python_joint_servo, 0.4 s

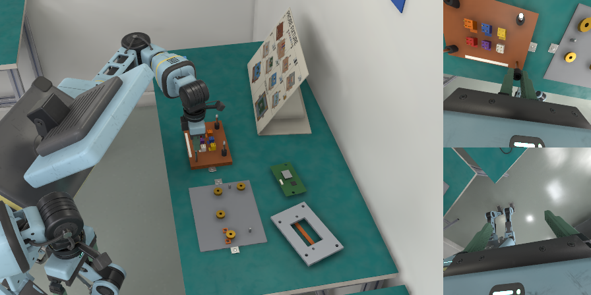R joints 29 131 36 121 142 -91 46, 328 -281 347, 0 0 -100, 0 -100 0, 110. L joints 125 95 -92 134 91 -92 67, 333 416 97, 0 0 -100, 46 -89 0, 16. Torso joints 363. Base. Camera 785 -789 1337, -21 68 -70, 96 29 0
right.servo_j([0.500, 2.295, 0.631, 2.115, 2.471, -1.586, 0.807])
right.gripper.move(0.110)
left.servo_j([2.176, 1.651, -1.603, 2.333, 1.595, -1.608, 1.163])
left.gripper.move(0.016)
torso.move(0.363)
base.move(0.000, 0.000, 0.000)

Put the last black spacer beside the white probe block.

left.servo_j([2.145, 1.651, -1.624, 2.333, 1.561, -1.569, 1.163])
left.gripper.move(0.000)
